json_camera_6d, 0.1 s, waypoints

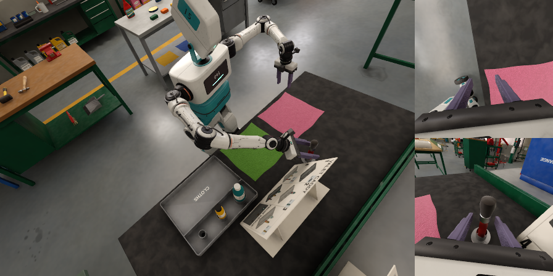R 526 61 1016, 94 16 29, 4 81 -59, 65. L 498 -353 1329, 23 58 78, 64 52 -57, 66. Base. Camera 1044, -21 -57 -80
{"right": {"position": [0.526, 0.061, 1.016], "rotation": [0.333, -0.564, -0.756, 0.044, 0.810, -0.585], "gripper": 0.065}, "left": {"position": [0.498, -0.353, 1.329], "rotation": [0.734, -0.632, 0.248, 0.639, 0.519, -0.568], "gripper": 0.066}, "base": [0.000, 0.000, 0.000]}

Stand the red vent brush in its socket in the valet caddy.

{"right": {"position": [0.538, 0.069, 1.024], "rotation": [0.331, -0.565, -0.756, 0.039, 0.809, -0.587], "gripper": 0.065}, "left": {"position": [0.498, -0.353, 1.330], "rotation": [0.741, -0.630, 0.234, 0.629, 0.529, -0.570], "gripper": 0.066}, "base": [0.000, 0.000, 0.000]}
